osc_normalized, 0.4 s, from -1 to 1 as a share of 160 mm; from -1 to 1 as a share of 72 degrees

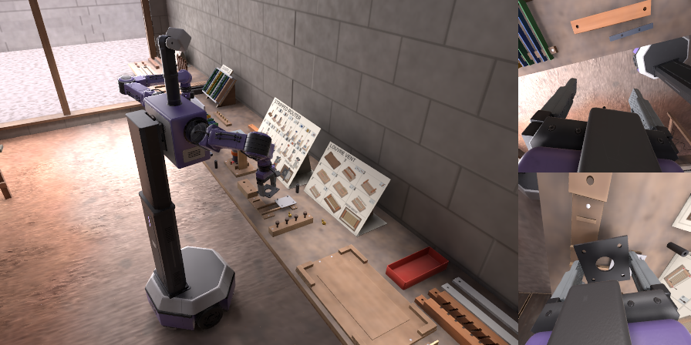R 352 -312 100, 11 -3 -99, 96 26 10, 81. L 328 502 261, 0 0 -100, -53 -85 0, 94. Base. Camera -543 -1534 1131, 48 70 -52, 82 -57 -1

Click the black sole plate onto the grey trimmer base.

[0.255, 0.366, 0.282, -0.050, -0.056, 0.390, -0.51, 0.000, 0.000, 0.000, 0.000, 0.000, 0.000, -1.00, 0.000, 0.000, 0.000]
